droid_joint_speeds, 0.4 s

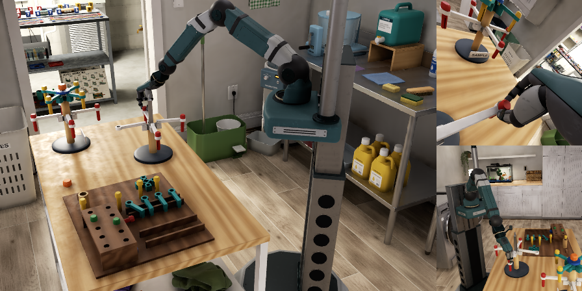R joints 19 52 86 3 8, 701 -202 171, 4 7 -100, 90 -43 1, 9, tips 15 30 124, 15 64 125, 6 45 63. Torso joints 778. Base. Camera 62 1657 978, 14 -88 -46, -99 -16 0

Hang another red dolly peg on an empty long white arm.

[0.00, 0.00, 0.00, 0.00, 0.00, 0.85, -0.002, -0.026, 0.004, -0.003, 0.027, 0.004, 0.000, 0.000, 0.000, 0.000, 0.000, 0.000, 0.000]
